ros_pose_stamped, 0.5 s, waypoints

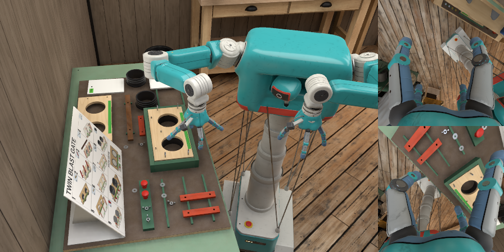R 439 -333 265, -1 0 -100, -89 -45 1, 95, tips 0 -56 124, 96 0 109, 0 53 124, -96 0 109. L 418 28 296, 0 0 -100, 0 -100 0, 126, tips 0 73 123, 73 0 123, 0 -73 123, -73 0 123. Base. Camera 1357 -201 1135, -74 -13 -67, -19 98 2
right_pose: {position: {x: 0.4393, y: -0.3328, z: 0.2654}, orientation: {x: 0.851, y: -0.526, z: -0.002, w: 0.004}}
right_gripper: {position: 0.0948}
right_thumb: {thumb_x: 0.0000, thumb_y: -0.0556, thumb_z: 0.1236}
right_index: {index_x: 0.0958, index_y: 0.0000, index_z: 0.1090}
right_middle: {middle_x: 0.0000, middle_y: 0.0526, middle_z: 0.1236}
right_ring: {ring_x: -0.0958, ring_y: 0.0000, ring_z: 0.1090}
left_pose: {position: {x: 0.4183, y: 0.0285, z: 0.2958}, orientation: {x: 1.000, y: 0.000, z: 0.000, w: 0.000}}
left_gripper: {position: 0.1261}
left_thumb: {thumb_x: 0.0000, thumb_y: 0.0727, thumb_z: 0.1231}
left_index: {index_x: 0.0728, index_y: 0.0000, index_z: 0.1231}
left_middle: {middle_x: 0.0000, middle_y: -0.0728, middle_z: 0.1231}
left_ring: {ring_x: -0.0728, ring_y: 0.0000, ring_z: 0.1231}
base: {forward: 0.0000, left: 0.0000, turn_left: 0.000}

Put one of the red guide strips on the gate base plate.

right_pose: {position: {x: 0.5067, y: -0.3069, z: 0.1715}, orientation: {x: 0.826, y: -0.564, z: 0.002, w: 0.004}}
right_gripper: {position: 0.0624}
right_thumb: {thumb_x: 0.0000, thumb_y: -0.0423, thumb_z: 0.1236}
right_index: {index_x: 0.0962, index_y: 0.0000, index_z: 0.1086}
right_middle: {middle_x: 0.0000, middle_y: 0.0314, middle_z: 0.1236}
right_ring: {ring_x: -0.0962, ring_y: 0.0000, ring_z: 0.1086}
left_pose: {position: {x: 0.4186, y: 0.0269, z: 0.2947}, orientation: {x: 1.000, y: 0.000, z: -0.001, w: 0.000}}
base: {forward: -0.0007, left: -0.0001, turn_left: 0.002}
